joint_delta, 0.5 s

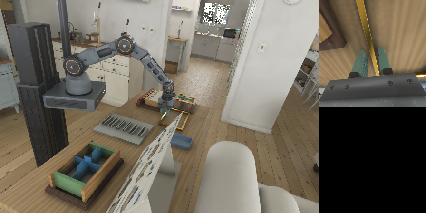R joints 2 56 79 0 45 109, 604 -16 29, 0 0 -100, 93 -36 0, 26. Torso joints 522. Base. Camera 482 -1069 615, 7 89 -46, 99 -2 11

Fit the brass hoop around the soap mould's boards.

R500518492500490500474 B500500500
